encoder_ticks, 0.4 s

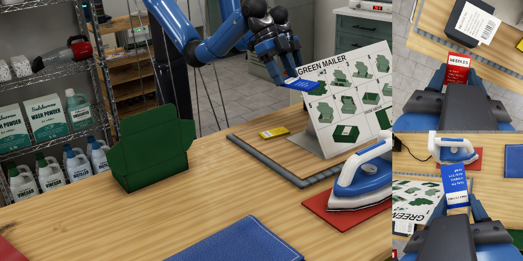R joints 0 37 93 0 -100 0, 703 -215 1202, 48 0 -88, -1 -100 0, 56. L joints -10 1 124 -6 -108 5, 471 166 1074, 31 4 -95, -3 -100 -5, 54. Torso joints 830. Base. Camera 1385 -1157 1624, -69 58 -44, 68 72 -11
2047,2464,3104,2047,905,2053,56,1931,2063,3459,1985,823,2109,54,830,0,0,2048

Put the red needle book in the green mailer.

2047,2465,3103,2047,906,2053,38,1899,2055,3480,2015,856,2127,35,830,0,0,2048
